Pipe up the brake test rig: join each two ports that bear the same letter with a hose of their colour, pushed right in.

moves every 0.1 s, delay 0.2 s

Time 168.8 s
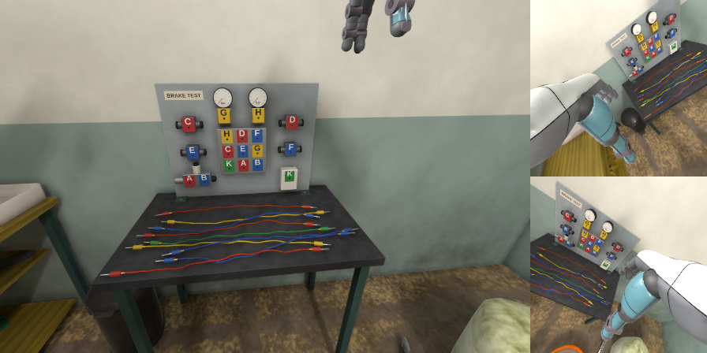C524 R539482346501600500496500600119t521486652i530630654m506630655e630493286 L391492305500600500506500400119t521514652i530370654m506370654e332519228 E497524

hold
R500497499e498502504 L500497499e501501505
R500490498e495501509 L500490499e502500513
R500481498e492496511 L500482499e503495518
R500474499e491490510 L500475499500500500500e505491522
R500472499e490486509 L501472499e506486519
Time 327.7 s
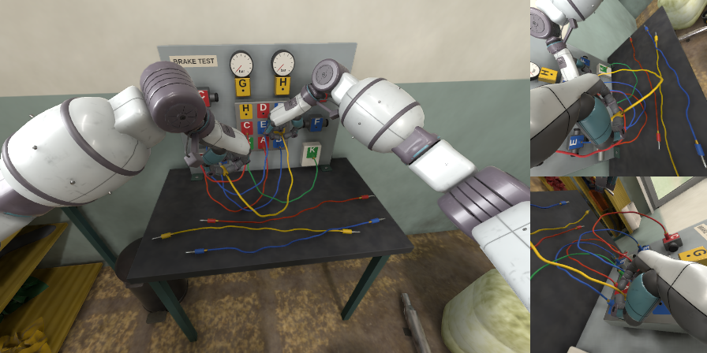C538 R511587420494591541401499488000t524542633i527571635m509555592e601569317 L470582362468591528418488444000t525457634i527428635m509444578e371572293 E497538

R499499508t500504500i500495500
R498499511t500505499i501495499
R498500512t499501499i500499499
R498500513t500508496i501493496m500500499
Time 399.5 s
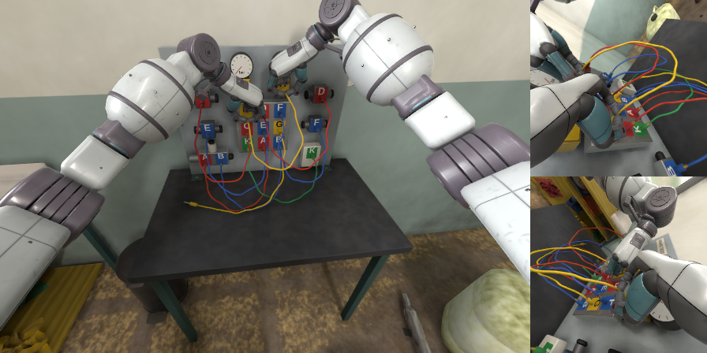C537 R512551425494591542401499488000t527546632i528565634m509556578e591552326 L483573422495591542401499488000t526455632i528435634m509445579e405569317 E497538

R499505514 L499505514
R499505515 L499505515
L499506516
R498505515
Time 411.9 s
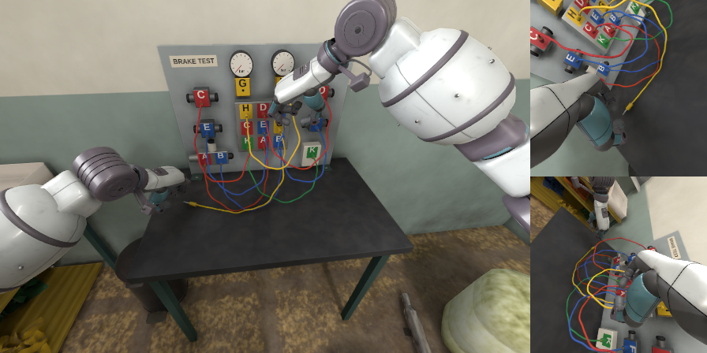C538 R518558379515591539403505524010t524537633i526580636m509554593e621562307 L426617371476595519457507410010t524463633i526420635m509445593e355597257 E497538

R501510489499505497500 L497524534500491500500e521512519
R500507491499504498500 L498517525500493500500e515507514
R500504495 L499509514
hold
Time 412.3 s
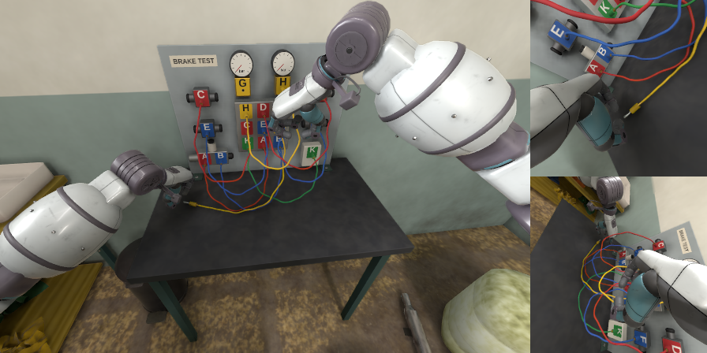C538 R518563373522591536406510532010t524537633i526580636m509554593e622563306 L424629386475596513471506405010t524463633i526420635m509445593e364602265 E497538

hold
L501499500
hold
hold
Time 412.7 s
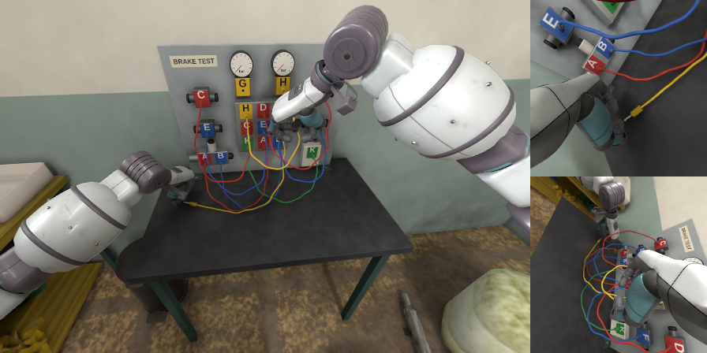C538 R518564373523591535406511534010t524537633i526580636m509554593e622563306 L424630388474596513472506404010t524463633i526420635m509445593e365603266 E497538

hold
L501498499
L501497498
L501497498
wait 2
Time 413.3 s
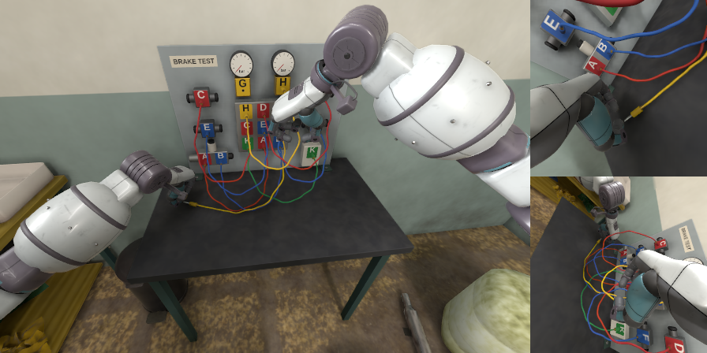C538 R518564373523591535406511534010t524537633i526580636m509554593e622563306 L424629388474596514472506404010t524463633i526420635m509445593e365603265 E497538

L501501499
L509504497
L518508494
L521513493
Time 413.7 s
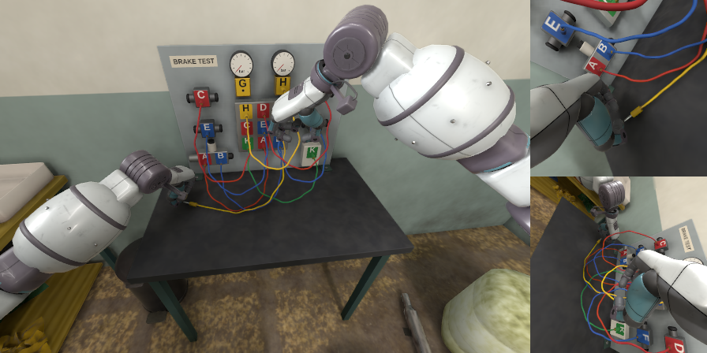C538 R518564373523591535406511534010t524537633i526580636m509554593e622563306 L425630387474596514472506404010t524463633i526420635m509445593e365603265 E498538

L519515494
L512516497
L505515499
L500510500
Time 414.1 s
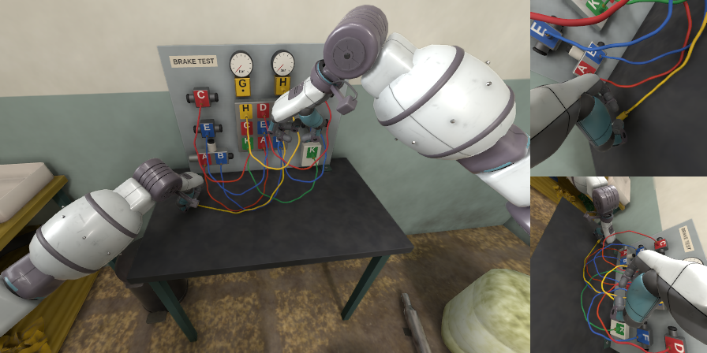C538 R518564373523591535406511534010t524537633i526580636m509554593e622563306 L432635385474596513472506404010t524463633i526420635m509445593e369607266 E497538

hold
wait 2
Lt500498500i500503500
Lt500497500i500505500
L500503500
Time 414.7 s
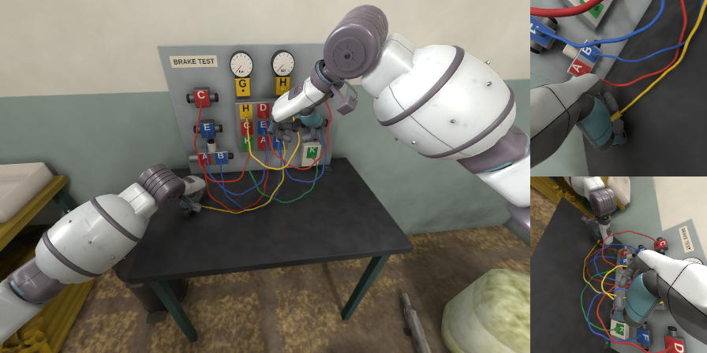C538 R518564373523591535406511534010t524537633i526580636m509554593e622563306 L433637385474596514472506404009t524463633i526421635m509445593e369608265 E497538

Lt500497500i501504500
Li501504501
Lt500498501i500504501
Lt500497501i500504501
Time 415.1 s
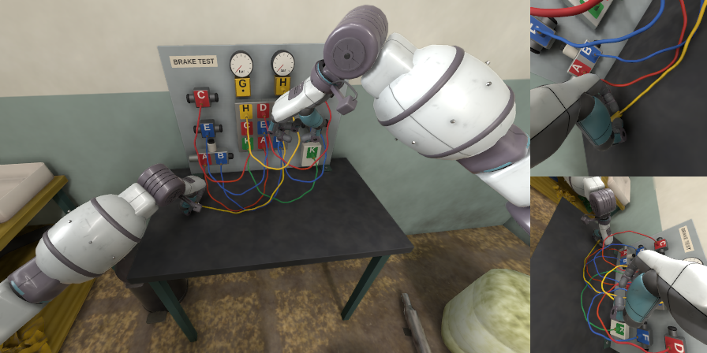C538 R518564373523591535406511534010t524537633i526580636m509554593e622563306 L433637385475596514472506404004t524459633i527425635m509445593e369608265 E497538

L499503499500501501500t500496500i500502500
Lt500499499i500502499m500500499
Lt501495497i501506497m500500496
Lt501491495i502510495
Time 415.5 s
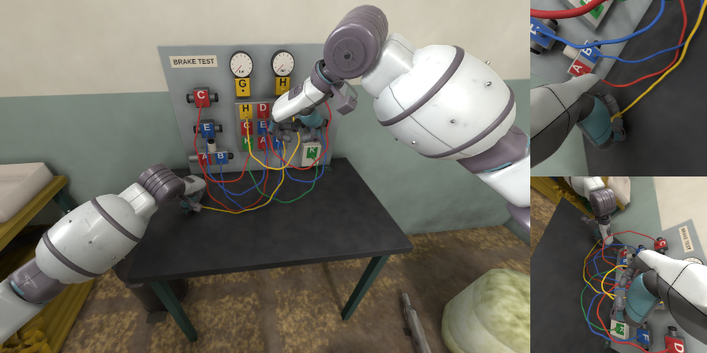C538 R518564373523591535406511534010t524537633i526580636m509554593e622563306 L433637385474596514472507404000t524457633i527428635m509445593e369608265 E497538

Li502510495m500500496
Lt501490496i502511496m500500496
Li502511495m500500496
Lm500500496
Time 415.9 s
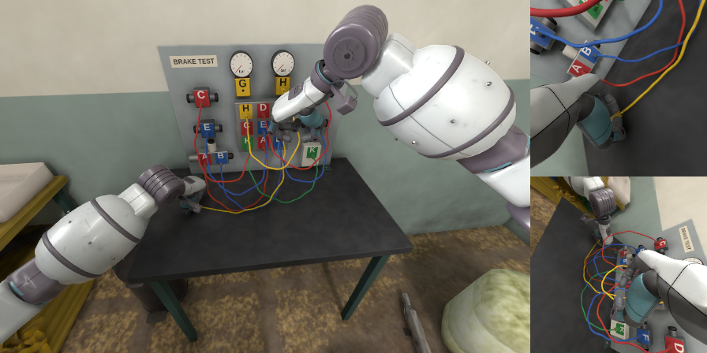C538 R518564373523591535406511534010t524537633i526580636m509554593e622563306 L433637385474596514472507404000t524457632i527428634m509445588e369608265 E497538

Lm500500496
hold
Lm500500496
hold
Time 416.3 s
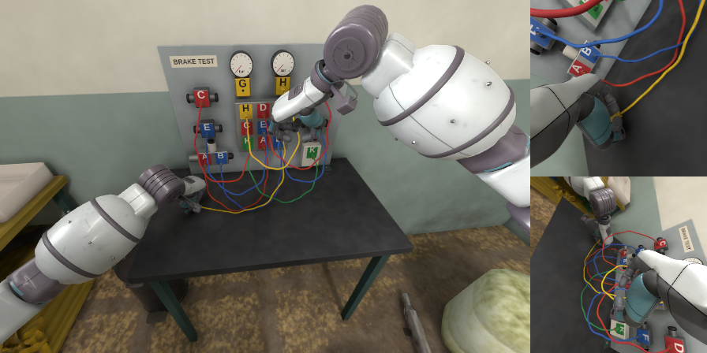C538 R518564373523591535406511534010t524537633i526580636m509554593e622563306 L433637385474596514472507404000t524457633i527428635m509445583e369608265 E497538

hold
L499498498m500499498
L500489495
L501479489
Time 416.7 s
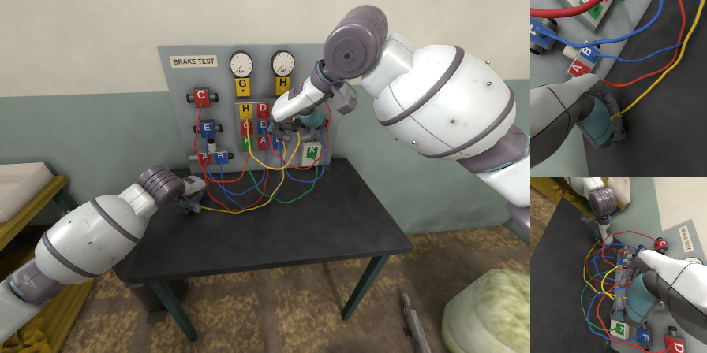C538 R518564373523591535406511534010t524537633i526580636m509554593e622563306 L433637385474596514472507404000t524457633i527429635m509445580e369608265 E497538

L503473480t502493497i502508496
L504476468499501501500t502496499i501505498e485490491
L506481458499503501500e481490484
L506483451499504501500t501494498i501506497e479490480
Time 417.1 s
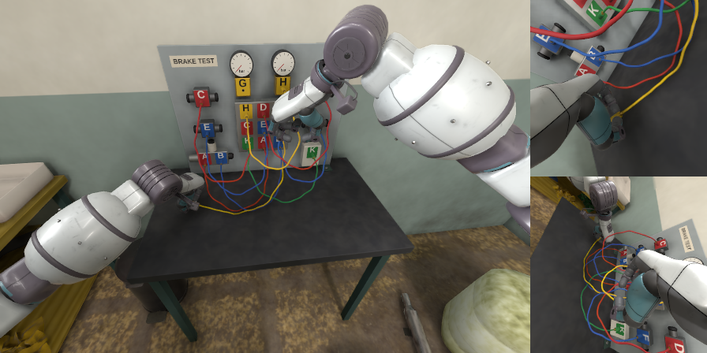C538 R518564373523591535406511534010t524537633i526580636m509554593e622563306 L433629379474595515471507404000t524457633i528429635m509444579e365605263 E497538

L507483449499504501500t501493497i501507496e480491479
L509478452499504501500t501492496i501509495
L511470458499506502500t501491496i501510495
L513461468498508503500t501489495i502511494
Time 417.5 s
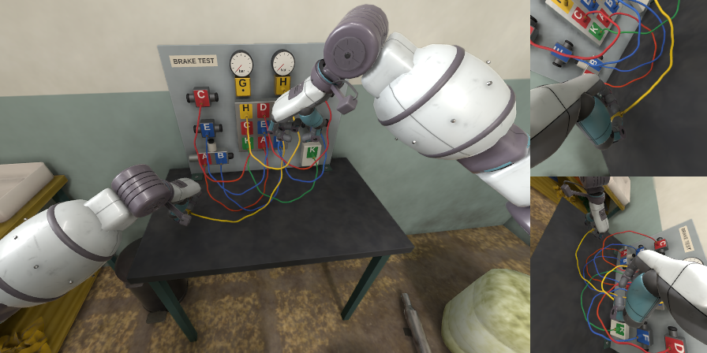C538 R518564372523591535406511534010t524537633i526580636m509554593e622563306 L436622359473595516466506406000t524457633i527429635m509444579e357601255 E497538

L515454479498509503500
L516450490498509503500t502488495
L517448499498509503500i502512494
L517447504498510503500e512478539
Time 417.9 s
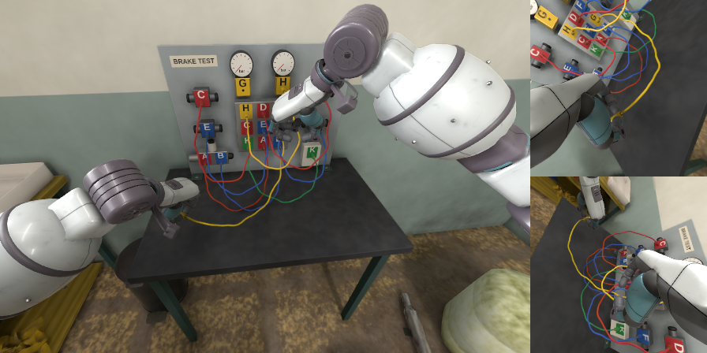C538 R518564372523591535406511534010t524537633i526580636m509554593e622563306 L442606348471594518456504410000t524457633i527429635m509444579e356596260 E497538

L516447505498510503500
L517448506498510503500t502490495i502511494
L518449507498510503500t502491496i502510495
L522454513498512504500t501494498i501506497
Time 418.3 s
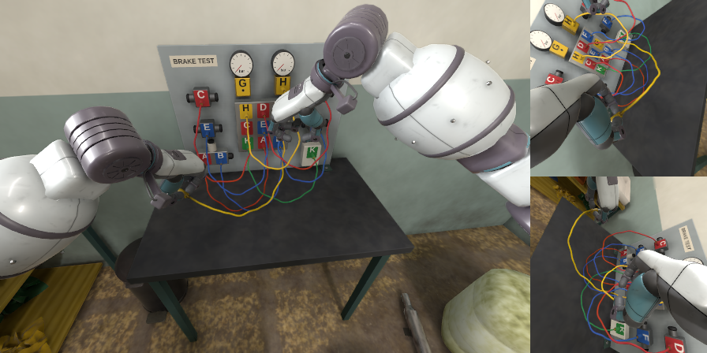C538 R518564373523591535406511534010t524537633i526580636m509554593e622563306 L448585349470593520444500417000t524457633i527429636m509444579e361587275 E497538

L527464521498515505500t501495498
L531476527498517505500
L531486530498517505500t501493497i501507496
L526493528499514504500t502492496i502509495
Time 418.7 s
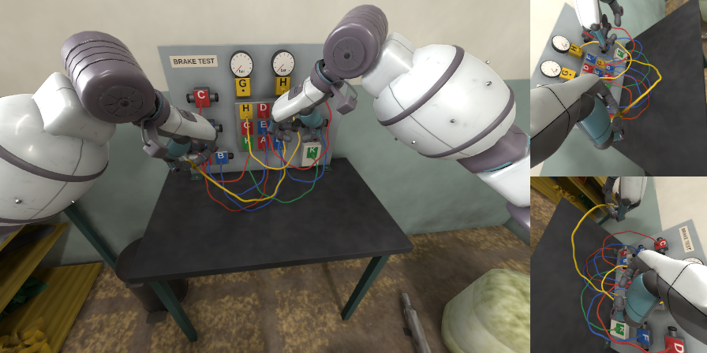C538 R518564373523591535406511534010t524537633i526580636m509554593e622563306 L457568355468592523430494429000t524457633i527429636m509444579e372578292 E497538

L520496522500511503500t502491496i502510495
L513498514500507502500t501490495i502511494
Lt501488494i502512493
Lt501490495i502510494
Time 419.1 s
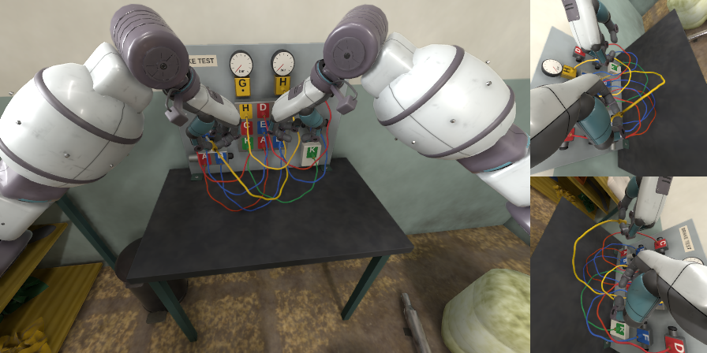C538 R518564372523591535406511534010t524537633i526580636m509554593e622563306 L467565366467590527419488443000t524457633i527429636m509444579e381575300 E497538

Lt501494497i501507496
Lt501495498i501506497
hold
hold
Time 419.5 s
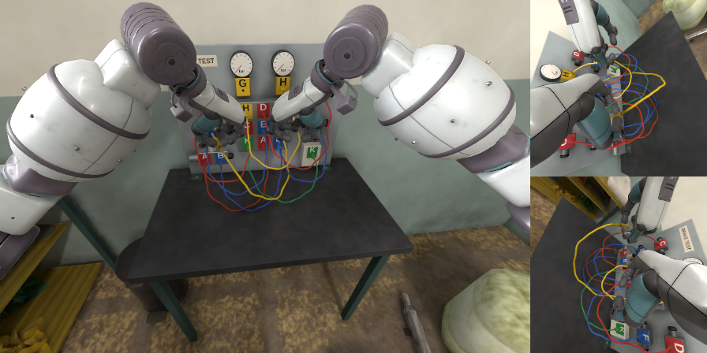C538 R518564373523591535406511534010t524537633i526580636m509554593e622563306 L468565367467590528418487444000t524457633i527429636m509444579e381575300 E497538

R511503499499502502500t500496500i499504500 L504497511501504499500
R524506497498505505500t500492500i499507500 L508493524501508498500
R538509496496509508500t500489502i499510500 L513488537500512497500
R546511496495511510500t500489502i499510501 L517486544501514496500t501494498i501507496
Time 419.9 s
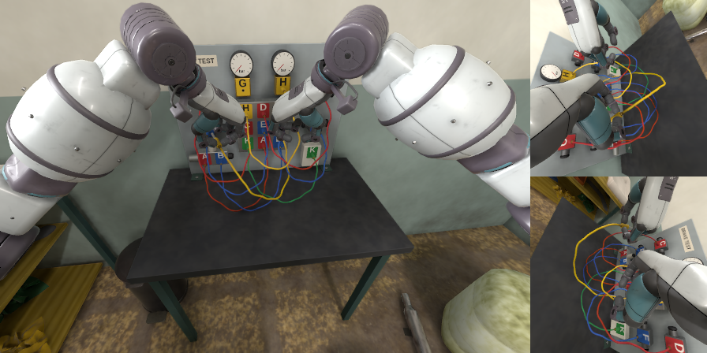C538 R521565372522591534407510535013t524535633i526582636m509554593e626564303 L469564370469590530416489447000t524457633i527429636m509444579e383575301 E497538

R551513496495511511500t500493501i499507501e541507458 L518485549501515495500t502493497i502508495
R551514495495511511500e542503454 L517485550502516495500t502491497i502509495
R552513494495512511500e538503453 L516484550502516495500t502490496i502510494
R551513494494512511500e535500453 L516485549502515496500t502489495i502511493
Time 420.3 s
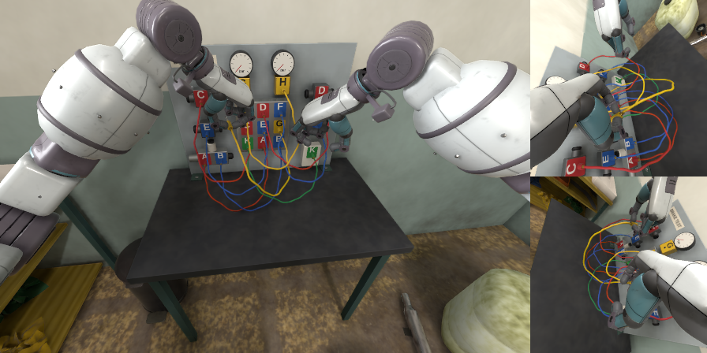C538 R539569370513596525412500548030t524523635i524593636m509554593e641567287 L476559388480592534407493464000t524457633i527429635m509444579e392571308 E498538

R549513495494511511500 L512490547502512497500i502512493
R545512496495510510500 L508495542502508498500
R536510496497508507500 L502500534501504498500
R526507497498506505500 L498502525
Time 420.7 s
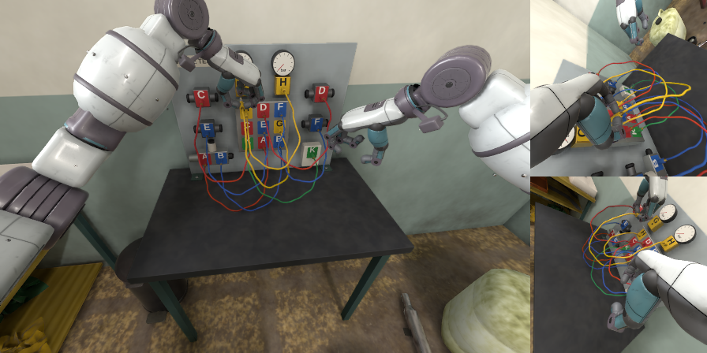C538 R558575368501599516422491562030t524523635i524594637m509554593e654567268 L481554407492592538402498483000t524457633i527429635m509444579e404564316 E497538

R513503498498504503500 L497502514501500500500
hold
R500500500500500500500 L500500500t501492497i502508495
Lt501495498i501506497
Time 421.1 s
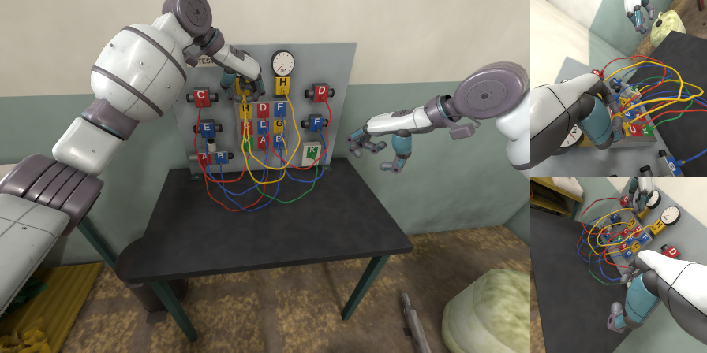C538 R567577367496599513428488568030t524523635i524594637m509554593e658565262 L481554416494592539401500485000t524457633i527429635m509444579e407562317 E497538

hold
hold
hold
hold
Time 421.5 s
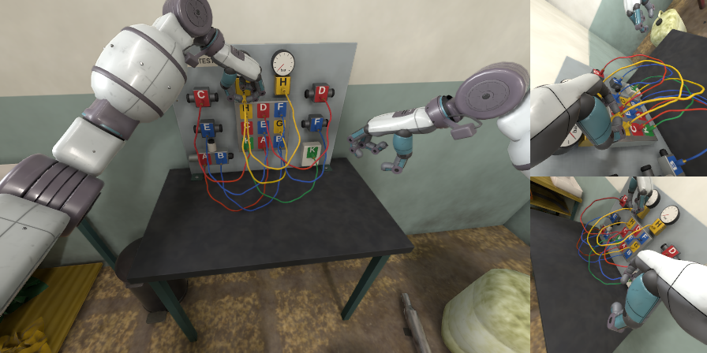C538 R567577367496599513427488568030t524523635i524594637m509554593e658565261 L481554416494592539401500485000t524457633i527429636m509444579e407563317 E497538

hold
hold
L500499504
L499498507
L499497508
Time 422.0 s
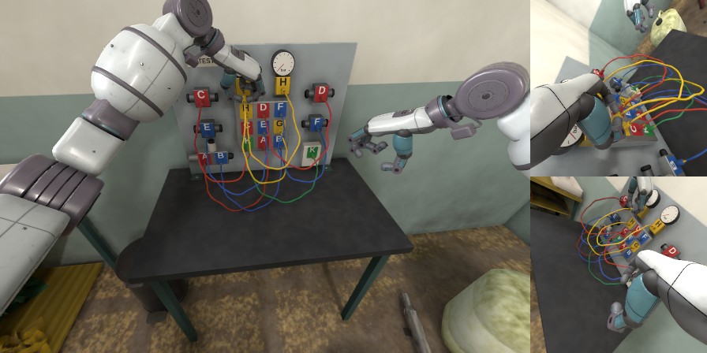C538 R567577367496599513427488568030t524523635i524594637m509554593e658565262 L481554416494592539401500485000t524457633i527429636m509444579e407562317 E497538

L499498507
L499498507500500501500
L499498506
L499497504497500500500
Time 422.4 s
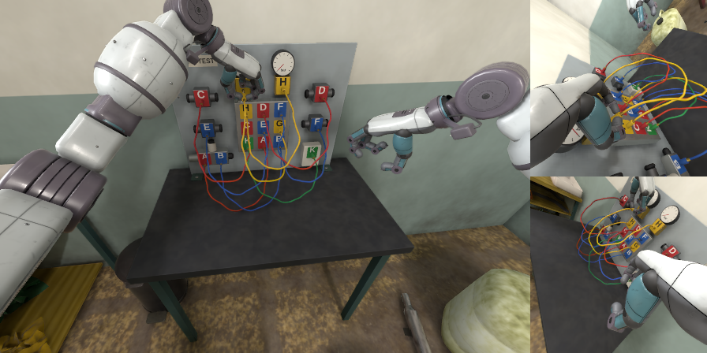C538 R567577367496599513427488568030t524523635i524594637m509554593e658565262 L481553420493592539401499485000t524457633i527429636m509444579e409560318 E497538

L500497503495500499500
L500496504493500499500
L500495505491500499500
L499495506491499499500t501493498i502508496
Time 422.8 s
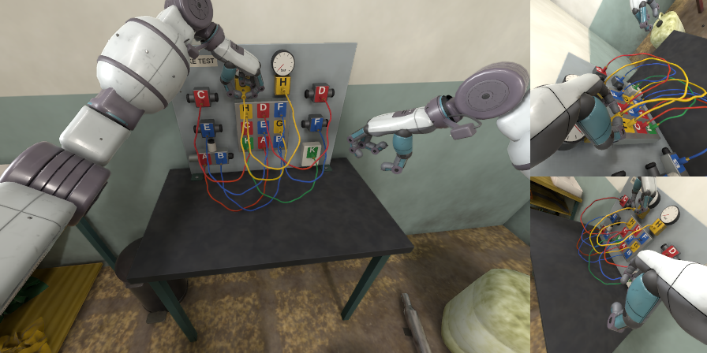C538 R567577367496599513427488568030t524523635i524594637m509554593e658565262 L481552421494594533401499485000t525457633i527429636m509444579e412557320 E497538

L499496506493499499500t500494498i501506496
L499498508496500499500t500493497i501508495
L498500509t500492496
L498500508499500500500t500491496i502510495
